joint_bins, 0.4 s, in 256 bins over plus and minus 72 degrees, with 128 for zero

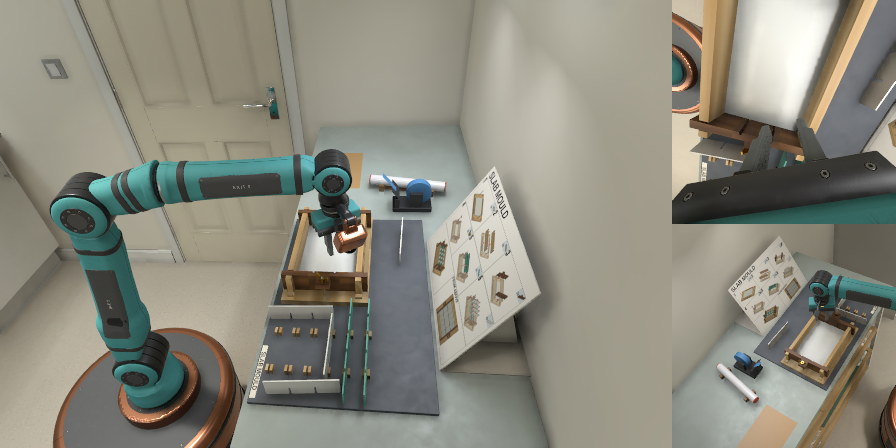R joints 7 4 88 0 88 70, 700 -80 126, 0 1 -100, 97 23 0, 36. Camera 593 -861 845, 10 77 -63, 98 -19 -7

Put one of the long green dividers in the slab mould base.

142 129 126 128 128 134 83
